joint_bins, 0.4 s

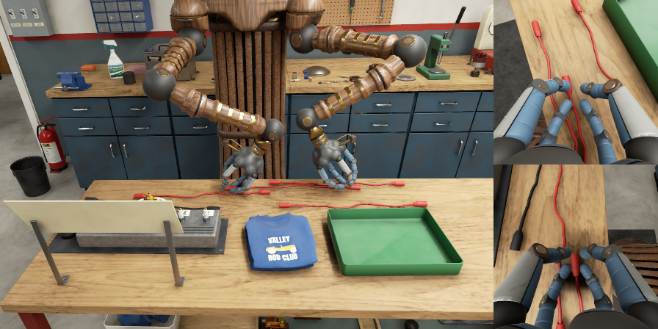R joints 10 87 -117 105 84 -101 -36, 526 -73 27, -1 -59 -81, -70 58 -42, 32, tips 0 -26 179, 25 0 179, 0 26 179, -26 0 179. L joints 51 95 -126 131 52 -93 -68, 540 371 43, 22 54 -81, 87 27 41, 32, tips 0 26 179, 29 2 181, -1 -25 178, -25 0 179. Torso joints 357. Base. Camera 1666 50 787, -86 -4 -51, -3 100 -3

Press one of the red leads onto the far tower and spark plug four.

128 128 128 128 128 128 128 41 128 128 128 128 128 128 128 128 128 128 128 128 127 125 121 125 119 131 126 41 128 128 128 128 128 128 128 128 128 128 128 128 128 128 128 128
